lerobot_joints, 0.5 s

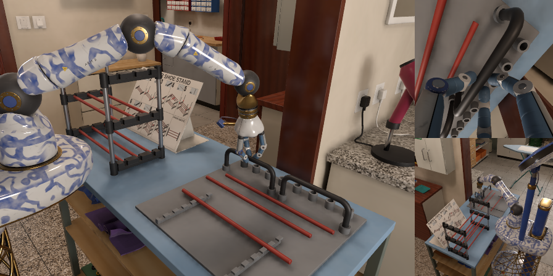R joints 27 59 -1 63 7 50 -33, 636 -282 902, 17 0 -98, 98 1 17, 17, tips 0 -21 148, 12 8 148, -12 8 148. Torso joints 580. Base. Camera -97 -881 1366, 61 68 -40, 75 -66 2
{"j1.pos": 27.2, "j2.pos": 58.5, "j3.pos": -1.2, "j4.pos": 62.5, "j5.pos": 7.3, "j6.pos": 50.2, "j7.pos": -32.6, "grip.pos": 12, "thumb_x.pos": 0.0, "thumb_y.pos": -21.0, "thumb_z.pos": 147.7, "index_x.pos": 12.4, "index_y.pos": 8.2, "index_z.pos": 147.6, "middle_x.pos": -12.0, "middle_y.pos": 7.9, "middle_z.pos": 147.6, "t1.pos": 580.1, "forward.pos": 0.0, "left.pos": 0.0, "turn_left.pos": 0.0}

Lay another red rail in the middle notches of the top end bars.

{"j1.pos": 27.2, "j2.pos": 58.6, "j3.pos": -1.2, "j4.pos": 62.5, "j5.pos": 7.3, "j6.pos": 50.2, "j7.pos": -32.6, "grip.pos": 0, "thumb_x.pos": 0.0, "thumb_y.pos": -17.2, "thumb_z.pos": 146.4, "index_x.pos": 8.4, "index_y.pos": 4.9, "index_z.pos": 145.8, "middle_x.pos": -4.3, "middle_y.pos": 2.0, "middle_z.pos": 145.9, "t1.pos": 580.0, "forward.pos": 0.0, "left.pos": 0.0, "turn_left.pos": 0.0}
